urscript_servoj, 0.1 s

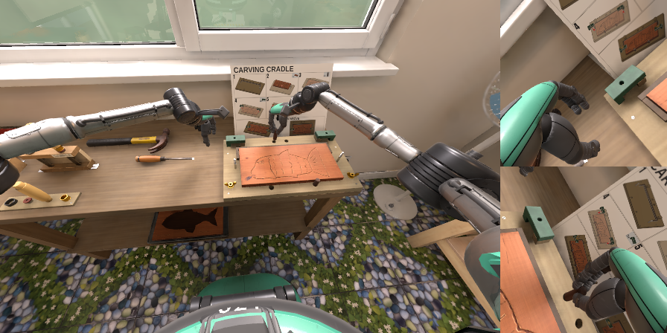R joints 67 36 -59 70 69 -55 -9, 657 -174 74, 0 0 -100, 82 57 0, 5, tips 15 35 124, 25 53 125, 6 59 125, -10 41 57, -22 41 52. L joints 90 34 -95 86 53 -54 55, 625 86 86, 0 0 -100, -98 18 0, 50, tips 15 -14 124, 24 -79 125, 6 -79 125, -10 -40 66, -21 -40 59. Torso joints 231. Base. Head -6 44. Camera 141 -9 511, 61 -8 -79, -10 -99 1
servoj([1.1767, 0.6301, -1.0305, 1.2297, 1.2003, -0.9641, -0.1642]) # right
rq_move(241) # right
set_thumb([0.015, 0.035, 0.124]) # right
set_index([0.025, 0.053, 0.125]) # right
set_middle([0.006, 0.059, 0.125]) # right
set_ring([-0.010, 0.041, 0.057]) # right
set_little([-0.022, 0.041, 0.052]) # right
servoj([1.5639, 0.5897, -1.6652, 1.4985, 0.9299, -0.9486, 0.9658]) # left
rq_move(122) # left
set_thumb([0.015, -0.014, 0.124]) # left
set_index([0.024, -0.079, 0.125]) # left
set_middle([0.006, -0.079, 0.125]) # left
set_ring([-0.010, -0.040, 0.066]) # left
set_little([-0.021, -0.040, 0.059]) # left
set_torso([0.231])
set_base([0.000, 0.000, 0.0000])
set_head([-0.1062, 0.7669])

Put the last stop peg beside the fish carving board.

servoj([1.1224, 0.7419, -1.0260, 1.4693, 1.1479, -0.9915, -0.0168]) # right
rq_move(255) # right
set_thumb([0.017, 0.052, 0.118]) # right
set_index([0.022, 0.046, 0.123]) # right
set_middle([0.005, 0.050, 0.121]) # right
set_ring([-0.011, 0.042, 0.057]) # right
set_little([-0.022, 0.042, 0.051]) # right
servoj([1.5644, 0.5901, -1.6651, 1.4995, 0.9292, -0.9493, 0.9667]) # left
set_index([0.024, -0.080, 0.125]) # left
set_base([0.000, 0.000, 0.0005])
